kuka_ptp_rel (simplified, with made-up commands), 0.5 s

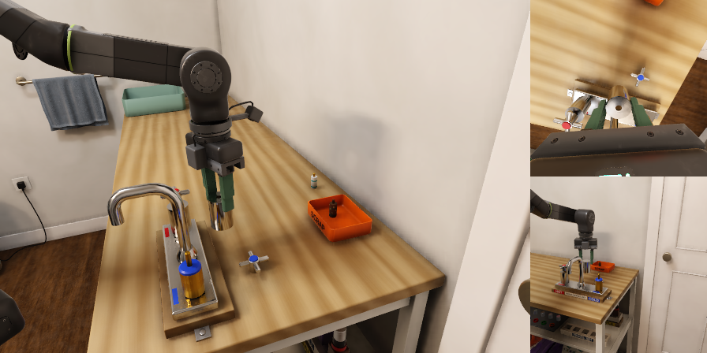R joints 45 42 61 0 77 152, 428 -469 959, -1 0 -100, -30 -95 0, 42. Torso joints 378. Camera 23 -834 1262, 76 49 -44, 52 -85 -5

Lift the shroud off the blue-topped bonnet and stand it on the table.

PTP_REL {A1 -5.02, A2 6.40, A3 -2.47, A4 0.01, A5 -3.94, A6 5.03}
GRIP(37.7)
